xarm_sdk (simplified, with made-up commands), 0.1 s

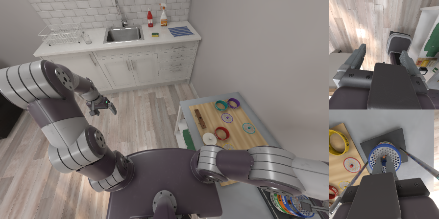R -113 -641 150, 0 -21 -98, -100 0 0, 14. L 388 330 232, 0 0 -100, 0 -100 0, 94. Base. Camera 10 -6 804, 55 -3 -83, -6 -100 0
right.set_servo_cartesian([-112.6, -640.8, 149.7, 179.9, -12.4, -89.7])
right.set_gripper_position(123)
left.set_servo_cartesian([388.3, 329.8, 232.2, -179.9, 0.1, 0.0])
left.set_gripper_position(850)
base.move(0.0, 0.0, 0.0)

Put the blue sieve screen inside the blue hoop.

right.set_servo_cartesian([-112.5, -638.6, 145.7, 180.0, -12.4, -89.7])
right.set_gripper_position(2)
left.set_servo_cartesian([388.2, 329.9, 232.2, -180.0, 0.1, 0.0])
